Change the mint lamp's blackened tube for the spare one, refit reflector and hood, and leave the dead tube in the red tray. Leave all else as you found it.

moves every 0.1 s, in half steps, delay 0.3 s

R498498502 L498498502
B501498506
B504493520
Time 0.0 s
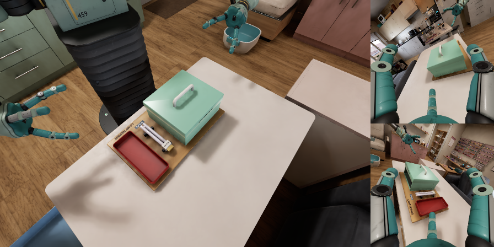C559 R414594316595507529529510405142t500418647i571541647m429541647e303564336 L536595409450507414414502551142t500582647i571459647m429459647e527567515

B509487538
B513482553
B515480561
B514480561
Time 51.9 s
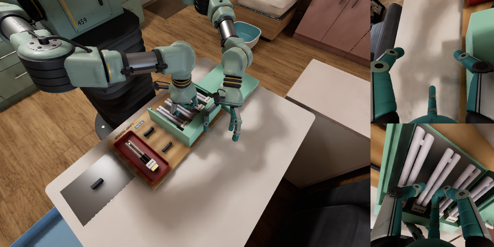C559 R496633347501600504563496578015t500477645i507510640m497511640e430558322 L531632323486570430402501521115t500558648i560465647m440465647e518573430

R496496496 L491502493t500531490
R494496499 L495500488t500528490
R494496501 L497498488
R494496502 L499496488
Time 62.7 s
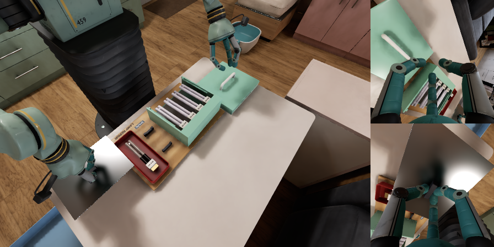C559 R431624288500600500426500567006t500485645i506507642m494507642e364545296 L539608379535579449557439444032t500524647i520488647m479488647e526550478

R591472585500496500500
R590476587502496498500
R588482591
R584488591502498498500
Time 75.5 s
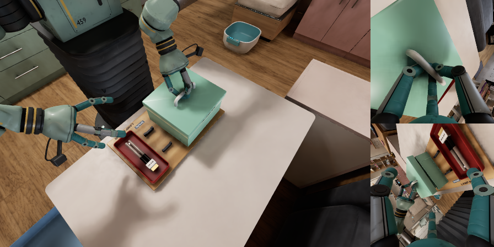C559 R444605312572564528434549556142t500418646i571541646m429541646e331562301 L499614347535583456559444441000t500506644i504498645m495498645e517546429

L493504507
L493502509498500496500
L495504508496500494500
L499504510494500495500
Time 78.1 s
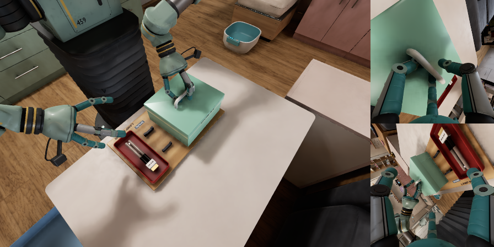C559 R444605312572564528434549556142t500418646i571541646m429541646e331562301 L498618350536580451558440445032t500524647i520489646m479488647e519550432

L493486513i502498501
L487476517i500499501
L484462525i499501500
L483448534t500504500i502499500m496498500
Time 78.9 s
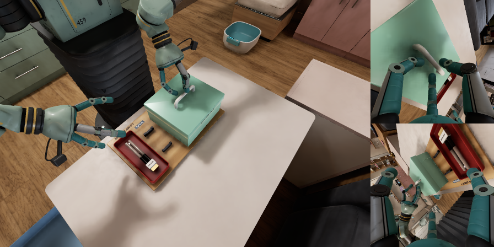C559 R444605312572564528434549556142t500418646i571541646m429541646e332562301 L494610356536580451558440445038t500527647i524486647m477487647e519543435

L584444571t500527499i525485499m475485499
L586446573t500528499i525485499m475485499
L582448567t500520500i519489499m480488500e505486612
L573452562m488493500
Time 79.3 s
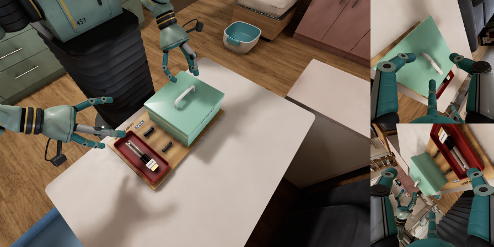C559 R444605312572564528434549556142t500418646i571541646m429541646e332562301 L503601366536580451558440445095t500557647i548473648m452473647e523538453

L556464547t500505500
L537476533
L517486517t500501499
L507492507
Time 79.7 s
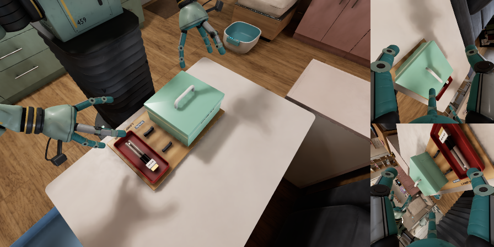C559 R444605312572564528434549556142t500418646i571541646m429541646e331562301 L518592377536580451558440445142t500581647i570459647m429459647e524536472

hold
hold
hold
hold
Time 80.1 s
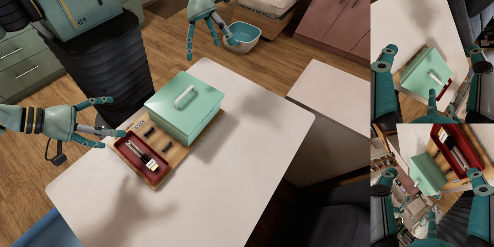C559 R444605312572564528434549556142t500418646i571541646m429541646e332562301 L521590380536580451558440445142t500582646i571459647m429459647e524536475

hold
hold
hold
hold
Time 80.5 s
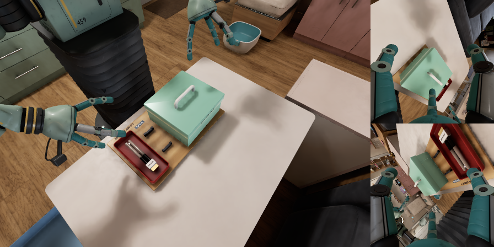C559 R444605312572564528434549556142t500418646i571541646m429541646e332562301 L521590380536580451558440445142t500582646i571459647m429459647e524536475

hold
hold
hold
hold
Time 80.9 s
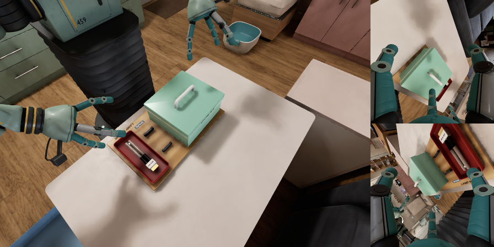C559 R444605312572564528434549556142t500418646i571541646m429541646e332562301 L521590380536580451558440445142t500582646i571459647m429459647e524536475

done
